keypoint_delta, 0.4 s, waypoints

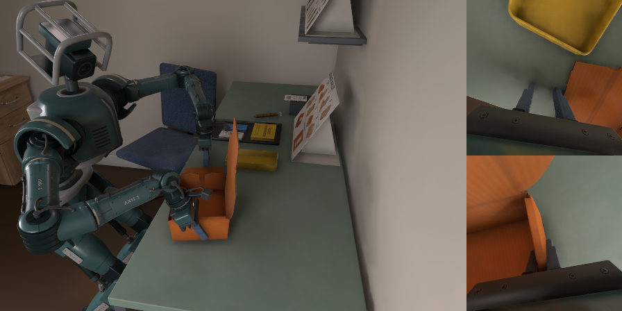R -86 703 772, 44 90 2, 4 0 -100, 9. L -107 714 1210, 1 100 0, 3 0 -100, 36. Base. Camera 1506, 0 50 87, 100 0 0

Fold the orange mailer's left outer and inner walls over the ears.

R503517499497501498496502507 L493502484500500495499500504 B500500500
